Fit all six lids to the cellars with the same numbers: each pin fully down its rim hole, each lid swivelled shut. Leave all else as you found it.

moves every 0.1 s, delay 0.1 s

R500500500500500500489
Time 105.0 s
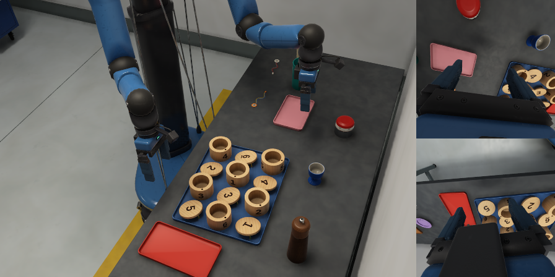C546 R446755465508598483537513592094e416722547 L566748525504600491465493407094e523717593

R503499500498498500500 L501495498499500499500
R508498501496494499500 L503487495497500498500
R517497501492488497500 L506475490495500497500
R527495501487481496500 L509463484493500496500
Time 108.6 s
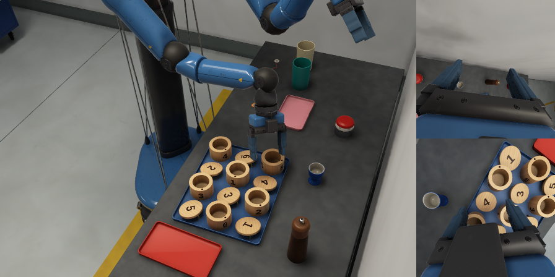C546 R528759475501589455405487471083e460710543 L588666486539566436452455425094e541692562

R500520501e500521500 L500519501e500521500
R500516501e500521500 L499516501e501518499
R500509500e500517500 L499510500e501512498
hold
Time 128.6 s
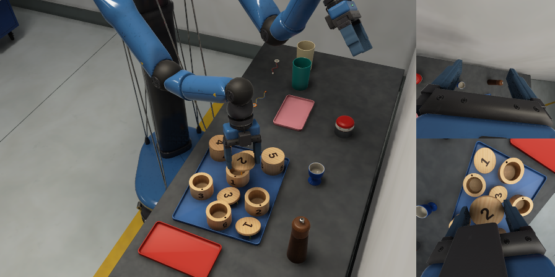C546 R511749460502597477402497480074e455714528 L587674486539566436452455425094e542702561

R523486477504502498500
R517488482503502499500
R511493489
R505497496
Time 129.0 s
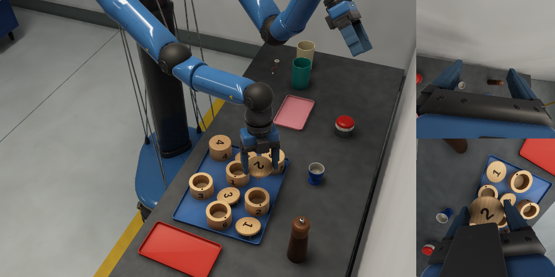C546 R521743450502599484401499483074e464691517 L588674486539566436453455425094e542702561

hold
hold
hold
R500501500501500500500 L500501500
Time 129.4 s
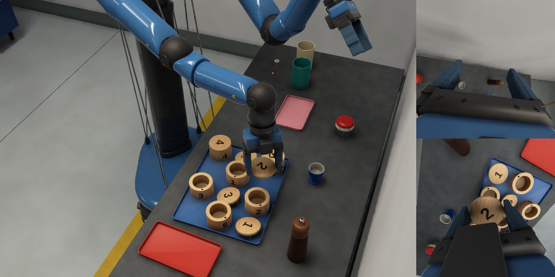C546 R522743449503599484401500484074e465688516 L588674486539566436452455425094e542702561

R500506500e501502499 L500506501e500507501
R500513500e500514500 L500514501e500515500
R500521501e500522501 L500520500e500521500
R500525500e500522501 L500524499e499524501
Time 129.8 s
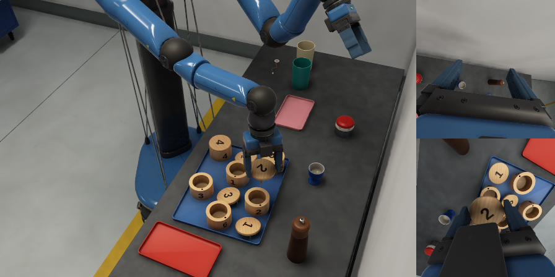C546 R522746449503599485401500484074e465690515 L587678486539566436452455425094e542706561

R500525500e500521500 L500525500e498524502
R500523500e500520500 L499523501e499523502
R500519500e500520500 L499520501e500521500
R500518500e500522500 L500519500e500521500
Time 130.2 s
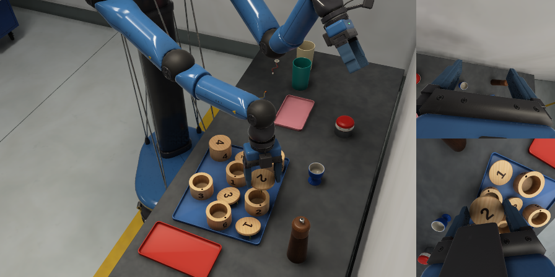C546 R523757449502599485401500484074e465699516 L588688486539566436452455425094e541716562

R500521500e500522500 L500521500e500522500
R500522500e500523500 L500522500e500522500
R500519500e500523501 L500519500e500520499
R500513500e500520500 L500513501e501516498
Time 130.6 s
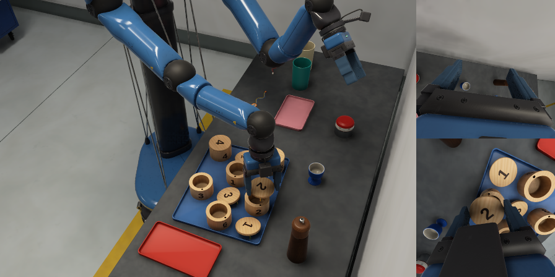C546 R523766449503599485401500484074e465709515 L588698486539566436452455425094e541726562

R500506501 L499505501
R499500501
R499499501
hold
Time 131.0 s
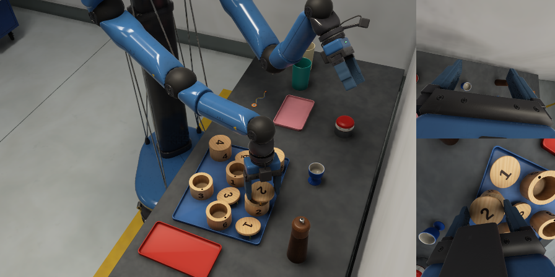C546 R523770449503599485401500484074e465714515 L588701486539566436452455425094e542730561

hold
R500501500
R500502500500501500500
R499504500
